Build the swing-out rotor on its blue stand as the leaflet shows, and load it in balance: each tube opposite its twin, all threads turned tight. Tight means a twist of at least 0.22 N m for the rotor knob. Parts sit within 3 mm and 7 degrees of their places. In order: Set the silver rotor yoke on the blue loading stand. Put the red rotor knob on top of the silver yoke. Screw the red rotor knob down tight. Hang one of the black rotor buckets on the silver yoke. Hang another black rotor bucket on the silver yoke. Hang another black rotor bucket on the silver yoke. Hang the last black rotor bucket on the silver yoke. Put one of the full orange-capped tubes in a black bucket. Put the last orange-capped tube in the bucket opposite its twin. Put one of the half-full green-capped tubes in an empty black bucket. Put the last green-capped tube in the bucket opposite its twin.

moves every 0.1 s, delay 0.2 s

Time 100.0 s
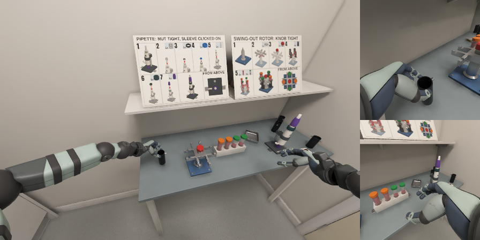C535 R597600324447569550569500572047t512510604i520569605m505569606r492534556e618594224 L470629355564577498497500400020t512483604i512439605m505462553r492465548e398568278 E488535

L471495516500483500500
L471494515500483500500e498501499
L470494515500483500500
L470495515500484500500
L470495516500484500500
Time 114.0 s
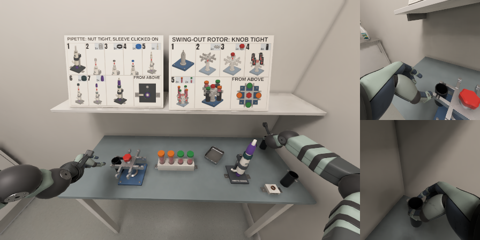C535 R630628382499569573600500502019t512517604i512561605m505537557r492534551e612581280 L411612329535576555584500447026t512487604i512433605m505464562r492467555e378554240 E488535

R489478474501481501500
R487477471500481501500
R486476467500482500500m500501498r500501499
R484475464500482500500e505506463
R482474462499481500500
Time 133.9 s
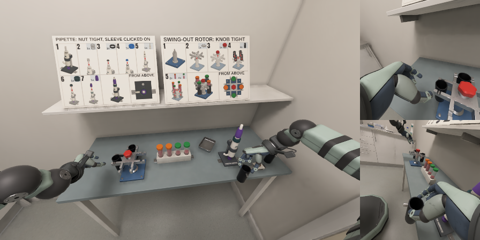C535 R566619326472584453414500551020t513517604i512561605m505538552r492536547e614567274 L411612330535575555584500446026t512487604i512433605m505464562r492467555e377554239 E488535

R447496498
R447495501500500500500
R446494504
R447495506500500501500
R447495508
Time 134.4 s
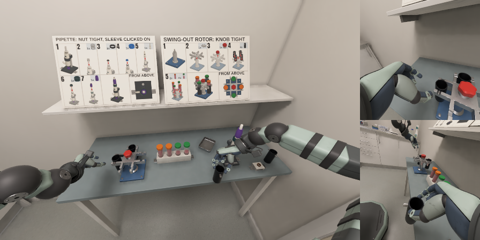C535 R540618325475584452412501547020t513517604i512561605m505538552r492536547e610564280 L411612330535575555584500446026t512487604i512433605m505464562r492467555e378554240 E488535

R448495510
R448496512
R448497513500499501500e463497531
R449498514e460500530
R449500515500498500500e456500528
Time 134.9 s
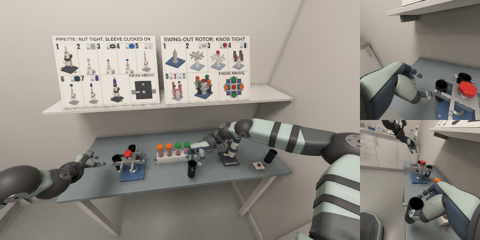C535 R508615331475584452412501547020t513517604i512561605m505538552r492536547e595557295 L412612330535575555584500446026t512487604i512433605m505464562r492467555e378554239 E488535

R450501516501497500500
R450503517501496500500
R451505518501495501500
R453506518500495501500
R458506516500495500500
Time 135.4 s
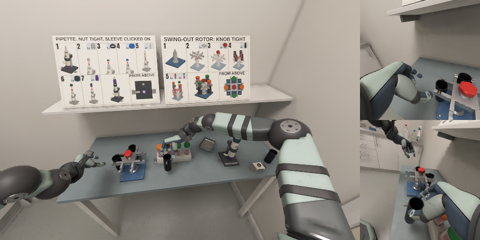C535 R480616340478584450409501541020t513517604i512561605m505538552r492536547e570558310 L412612329535575555584500446026t512487604i512433605m505464562r492467555e378554239 E488535

R465505513501495500500
R476504509501496501500
R488502505
R496500502
R501499500500500500500
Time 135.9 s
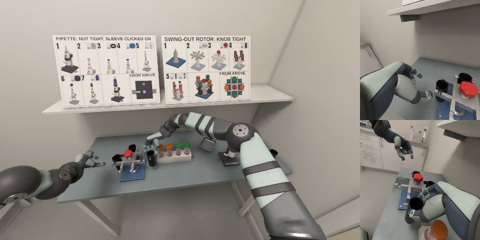C535 R461619348482584448405500533020t513517604i512561605m505538552r492536547e544564315 L412612329536575556584500446026t512487604i512433605m505464562r492467555e379554239 E488535

hold
R501499499
hold
hold
hold
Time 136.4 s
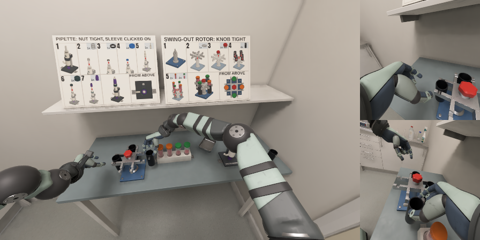C535 R460619348483584448405500533020t513517604i512561605m505538552r492536547e542565315 L412612329536575556584500446026t512487604i512433605m505464562r492467555e378554239 E488535

hold
R503499499
R504499499
hold
hold
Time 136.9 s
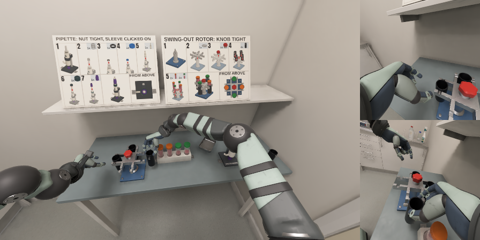C535 R461619348482584448405500533020t513517604i512561605m505538552r492536547e542565315 L412612329536575555584500446026t512487604i512433605m505464562r492467555e378554239 E488535

hold
R491499499502500500500
R482498498503500501500t500514497
R479499497
R482501497
R489504498
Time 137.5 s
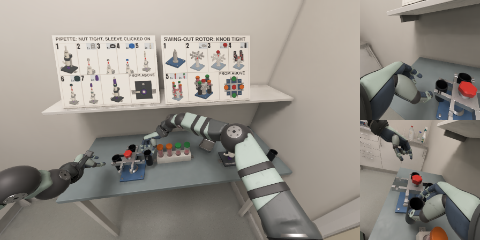C535 R458619348482585450405500533020t513517604i512561605m505538552r492536547e539565315 L412612329535575555584500446026t512487604i512433605m505464562r492467555e378554239 E488535

R497507499
R501507499
R502505499
R502503499
R502502499
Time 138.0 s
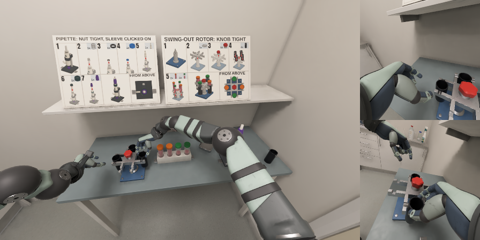C535 R451622348482585450405499533020t512517604i512561605m505538552r492536547e534568315 L412612329536575555584500446026t512487604i512433605m505464562r492467555e378554239 E488535

hold
hold
hold
hold
Rt501512498
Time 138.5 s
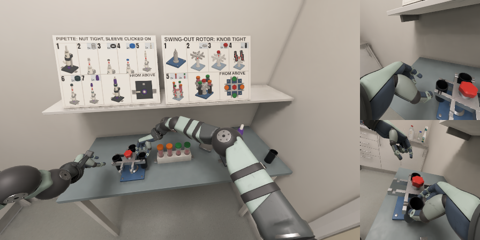C535 R451623348482585450405499533020t512517604i512562605m505538552r492536547e534569315 L412612329536575555584500446026t512487604i512433605m505464562r492467555e378554239 E488535

R503500499
R503501499
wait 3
R503501500t500506499i501493499
R504500500t500499500i500499500
R504496499i500501500
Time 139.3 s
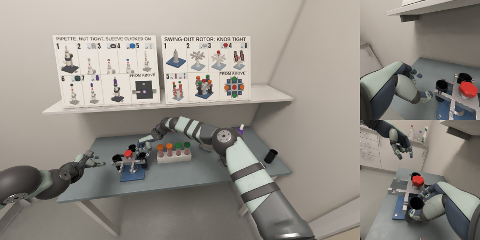C535 R451623348482585450405499532019t512518604i512562605m505538552r492536547e534569315 L412612329536575556584500446026t512487604i512433605m505464562r492467555e378554239 E488535

R504491499500501500500
R511485496500505500500t500499500i500499500
R521482491499510500500
R533483485498515500500t500495500i500502500
R541487482499517501500t500492500i500506500m500499504r500499503e562488495
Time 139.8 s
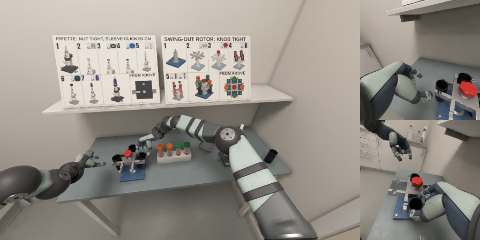C535 R453620348480585451407499536022t512517604i512566606m505538552r492536547e538566315 L412612329536575555584500446026t512487604i512433605m505464562r492467555e379554239 E488535

R545490482499518501500m500498506r500498505
R545493483498518501500m500499507r500498507
R545496485498518501500t500498500m500500505
R546498487498517500500m500501504r500500503
R548499489499517500500r500500502
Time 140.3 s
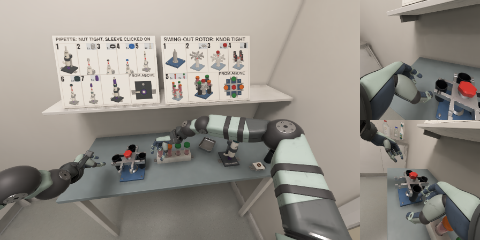C535 R474614340464583458423498564031t512509604i512570606m505536558r492534552e570559310 L412612329536575555584500446026t512487604i512433605m505464562r492467555e378554239 E488535

R548501491499517501500
R548502492499518501500
R548502493499518501500
R547502495499517501500e536520467
R547503496499517501500
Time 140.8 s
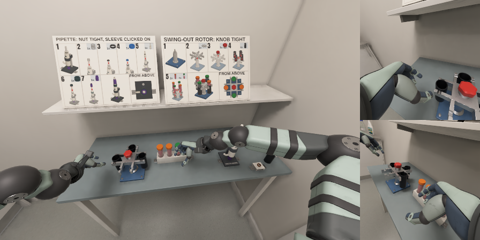C535 R499614335450582472450499586033t512508604i512571606m505537562r492533555e597561295 L412612330536575555584500446026t512487604i512433605m505464562r492467555e378554239 E488535

R548504497499518501500
R547504498499518501500
R546504499499518501500
R547505500500518501500
R546505501500518501500
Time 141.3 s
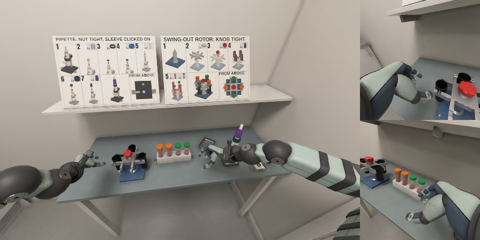C535 R525616334440580490482499598033t512508604i512571606m505537562r492533555e615574274 L411612330535575555584500446026t512487604i512433605m505464562r492467555e378554239 E488535

R546505501500518501500
R546504502500518501500
R546505503500518500500
R546504504500518500500
R545504504500518501500
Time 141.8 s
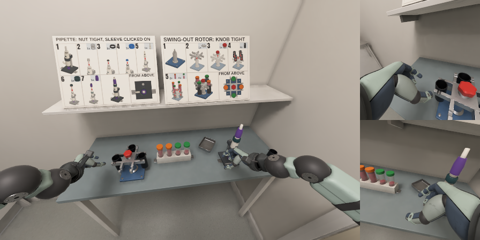C535 R551619335438578511517500599033t512508604i512571606m505537562r492533555e621591255 L411612330535575555584500446026t512487604i512433605m505464562r492467555e377554240 E488535

R544504504501518501500
R546504505501518501500
R545504505501518501500
R545503506501518501500
R545502507501518501500
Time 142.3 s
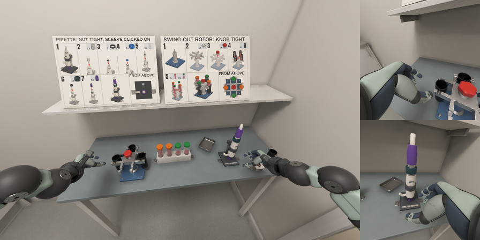C535 R577622339444576532549500587033t512508604i512571606m505537562r492533555e620601243 L411612330535575555584500446026t512487604i512433605m505464562r492467555e378554240 E488535

R544501507501519500500
R543500507501519500500
R543499507501518501500
R543498508501518500500
R544498509502518500500
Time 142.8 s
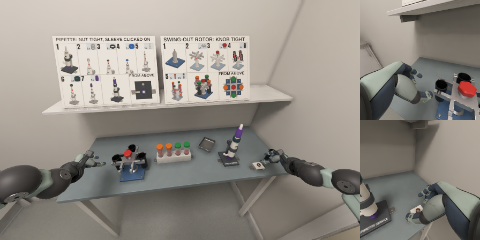C535 R602623344457574551577500564033t512508604i512571606m505537562r492533555e619602240 L411612330535575555584500446026t512487604i512433605m505464562r492467555e377554240 E488535

R543497509502518500500
R538497509501517500500
R525501508501512500500
R511504506501507500500
R505504504501505500500
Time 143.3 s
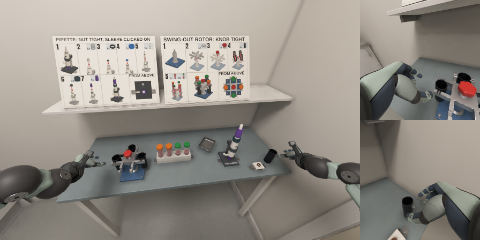C535 R627622350476573564594500535033t512508604i512571606m505537562r492533555e620599244 L411612330535575555584500446026t512487604i512433605m505464562r492467555e377554240 E488535

R502502503
hold
hold
hold
hold
